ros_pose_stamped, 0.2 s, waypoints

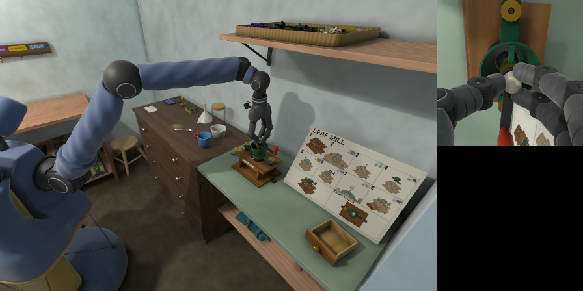R 318 -1060 190, 5 -9 -100, 73 -68 9, 5, tips 0 -16 175, 15 12 177, -15 13 178. Base. Camera -509 -1015 699, 82 14 -56, 16 -99 -2
pose: {position: {x: 0.3178, y: -1.0600, z: 0.1904}, orientation: {x: 0.917, y: 0.396, z: 0.005, w: 0.049}}
gripper: {position: 0.0054}
thumb: {thumb_x: 0.0000, thumb_y: -0.0155, thumb_z: 0.1753}
index: {index_x: 0.0152, index_y: 0.0118, index_z: 0.1770}
middle: {middle_x: -0.0152, middle_y: 0.0129, middle_z: 0.1778}
base: {forward: 0.0000, left: 0.0000, turn_left: 0.000}

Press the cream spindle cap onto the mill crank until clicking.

pose: {position: {x: 0.3183, y: -1.0607, z: 0.1910}, orientation: {x: 0.917, y: 0.396, z: 0.005, w: 0.044}}
gripper: {position: 0.0000}
thumb: {thumb_x: 0.0000, thumb_y: 0.0133, thumb_z: 0.1605}
index: {index_x: 0.0152, index_y: -0.0117, index_z: 0.1656}
middle: {middle_x: -0.0152, middle_y: -0.0130, middle_z: 0.1658}
